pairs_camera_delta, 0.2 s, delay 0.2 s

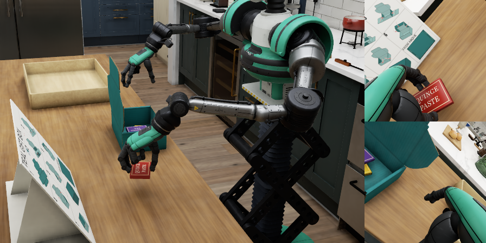R -170 -157 1840, -3 92 39, -89 15 -43, 96, tips 15 -12 123, 23 103 125, 6 106 125, -10 40 66, -21 39 60. L -117 128 1299, -2 92 39, 100 1 4, 49, tips 15 -15 124, 24 -79 126, 6 -79 125, -10 -41 57, -21 -40 52. Base. Camera 1552, 2 -92 -39

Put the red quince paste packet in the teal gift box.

R: position x=+0 y=+0 z=+0 thumb thumb_x=+0 thumb_y=+0 thumb_z=+0 index index_x=+0 index_y=+3 index_z=-1 middle middle_x=+0 middle_y=+0 middle_z=+0 ring ring_x=+0 ring_y=-1 ring_z=-1 little little_x=+0 little_y=+0 little_z=+0 | L: position x=+0 y=-14 z=-6 rotation rx=+0.0 ry=+0.0 rz=-0.1 grip=-15 thumb thumb_x=+3 thumb_y=-35 thumb_z=-9 index index_x=-1 index_y=+18 index_z=-3 middle middle_x=-1 middle_y=+17 middle_z=-5 ring ring_x=+0 ring_y=+0 ring_z=+0 little little_x=+0 little_y=+0 little_z=+0 | base forward=+0 left=+0 turn_left=+0.0
